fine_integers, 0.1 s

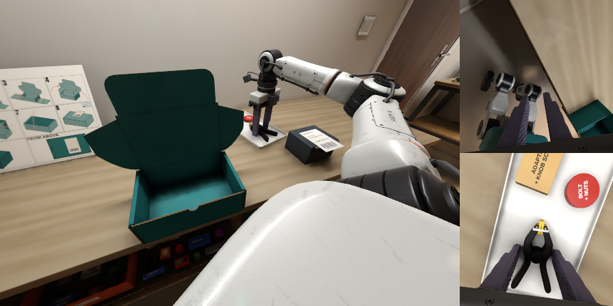R 393 -590 19, 0 0 -100, -12 -99 0, 59. L 475 268 151, -18 -43 -88, 66 -72 21, 26. Base. Head -50 39. Camera 125 -66 357, 50 -60 -63, -77 -64 0
39313,-58980,1919,31323,-1878,58,5856,47502,26803,15073,25867,9338,-4651,2600,0,0,0,-8741,6796

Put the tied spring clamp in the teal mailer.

39305,-58979,1905,31327,-1885,67,5679,47503,26802,15074,25879,9329,-4651,2600,1,-4,1,-8726,6795
